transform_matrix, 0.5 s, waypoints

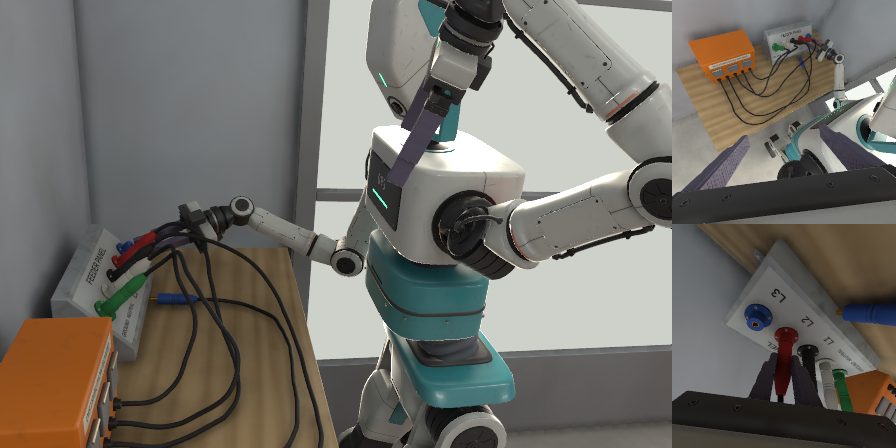R 615 -338 139, 91 34 -22, -40 81 -42, 26. L 196 240 551, 19 -39 -90, -37 -88 30, 128. Base. Camera 464 995 751, -21 -90 -38, -98 20 8
right matrix: -0.038 -0.404 0.914 0.615 -0.471 0.814 0.340 -0.338 -0.881 -0.417 -0.221 0.139; gripper: 0.026
left matrix: 0.908 -0.374 0.188 0.196 -0.279 -0.876 -0.393 0.240 0.311 0.305 -0.900 0.551; gripper: 0.128
base: 0.000 0.000 0.000

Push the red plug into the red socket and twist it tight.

right matrix: -0.039 -0.403 0.914 0.615 -0.470 0.815 0.339 -0.338 -0.882 -0.417 -0.222 0.139; gripper: 0.045
left matrix: 0.908 -0.374 0.187 0.197 -0.279 -0.876 -0.393 0.240 0.311 0.305 -0.900 0.551
